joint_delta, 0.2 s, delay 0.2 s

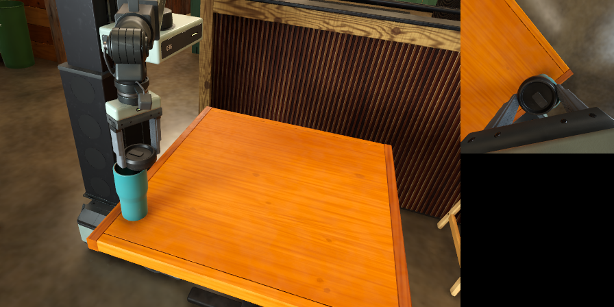R joints 62 86 0 -89 -37, 335 -537 942, 1 -1 -100, -42 -91 0, 81. Torso joints 698. Camera 752 -1102 1415, -26 79 -56, 93 36 7

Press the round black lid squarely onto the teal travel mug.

R523496496499478491
